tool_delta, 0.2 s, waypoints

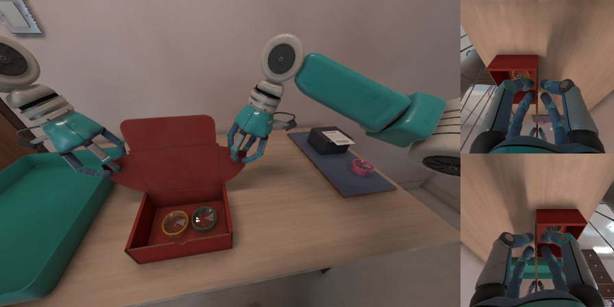R 24 239 301, -31 95 -5, -55 -22 -80, 20, tips 0 -17 123, 17 0 123, 0 17 123, -17 0 123. L -266 238 259, 31 95 3, -77 23 60, 20, tips 0 16 123, 17 0 123, 0 -17 123, -17 0 123. Base. Head -23 38. Camera 1199, 0 61 79, 100 0 0

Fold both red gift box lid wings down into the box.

R499500504500500500495t500503499i496500498m500496498r504500498 L500499504500500500497t500499500i499500500m500501500r501500500 B500500500
